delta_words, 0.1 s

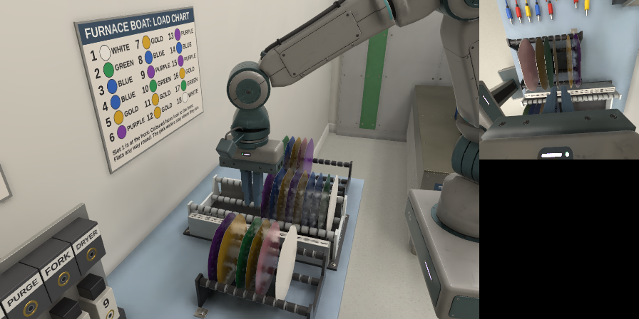R 8 373 583, 0 100 0, -92 0 38, 8. Base. Camera 572, -2 44 90, 100 5 0

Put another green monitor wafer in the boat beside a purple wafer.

R left 9 down 11 near 30 tipaway 0 open 1 B500500500
